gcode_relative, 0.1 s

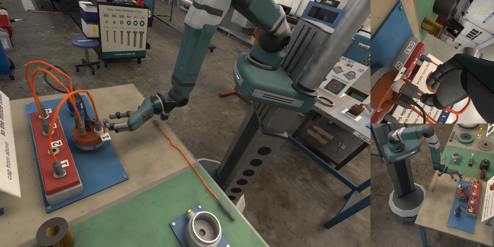R 555 346 976, 95 -1 -30, 1 100 0, 21, tips 15 29 125, 21 65 125, 4 65 125. Base. Camera 356 800 1403, -6 -77 -63, -97 -10 21

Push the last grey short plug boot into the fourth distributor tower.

G91 G1 X5.9 Y-0.9 Z-1.0 A0.0 B0.0 C0.0 S21.1
